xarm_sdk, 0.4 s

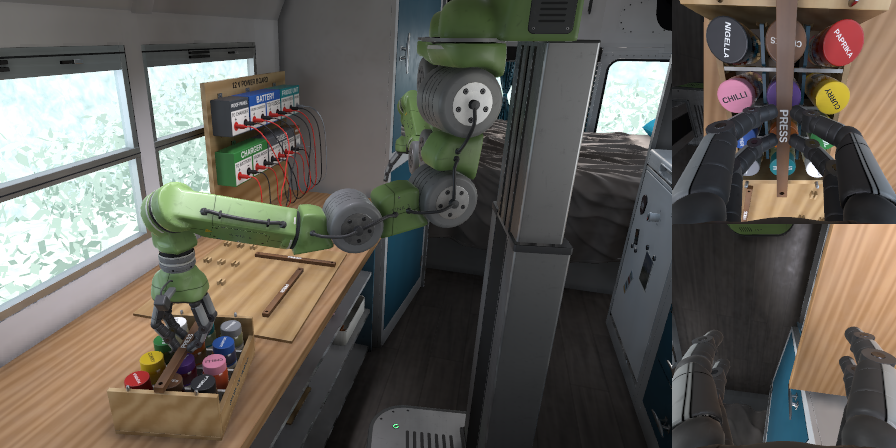R 150 -594 170, 0 0 -100, 100 2 0, 126, tips 18 -74 147, 18 74 147, -18 74 147, -18 -74 147. L 543 364 115, 1 0 -100, 100 6 1, 11, tips 18 13 146, 18 -14 146, -18 -14 146, -18 13 146. Base. Camera 169 1059 634, 13 -92 -37, -99 -14 0
right.set_servo_cartesian([150.4, -594.4, 169.5, -179.9, -0.2, 91.3])
right.set_gripper_position(850)
right.move_thumb(18.4, -73.9, 146.7)
right.move_index(18.4, 73.7, 146.7)
right.move_middle(-18.4, 73.7, 146.7)
right.move_ring(-18.4, -73.7, 146.7)
left.set_servo_cartesian([542.5, 363.7, 115.2, 179.5, -0.1, 93.5])
left.set_gripper_position(73)
left.move_thumb(18.1, 12.9, 146.1)
left.move_index(18.4, -13.9, 145.9)
left.move_middle(-18.4, -13.8, 145.7)
left.move_ring(-18.4, 13.1, 145.8)
base.move(0.0, 0.0, 0.0)

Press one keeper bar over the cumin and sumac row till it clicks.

right.set_servo_cartesian([150.5, -594.2, 169.6, -179.9, -0.2, 91.3])
right.move_ring(-18.4, -73.6, 146.7)
left.set_servo_cartesian([542.9, 363.9, 108.9, 179.5, -0.1, 93.5])
left.set_gripper_position(0)
left.move_thumb(18.1, 2.1, 141.6)
left.move_index(18.4, 1.9, 139.7)
left.move_middle(-18.4, 0.2, 140.6)
left.move_ring(-18.4, -1.7, 139.6)
